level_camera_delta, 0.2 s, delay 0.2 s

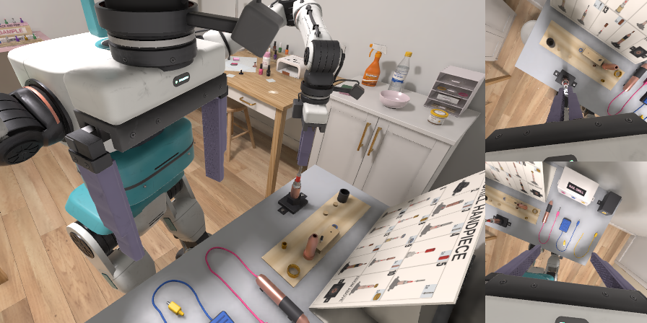R -65 231 219, 0 100 0, -52 0 -85, 128. L 173 418 563, 1 100 -1, -11 -1 -99, 9. Base. Camera 588, 2 61 79, 100 -4 0

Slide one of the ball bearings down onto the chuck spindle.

R502501500500500500500 L500538503501500501501
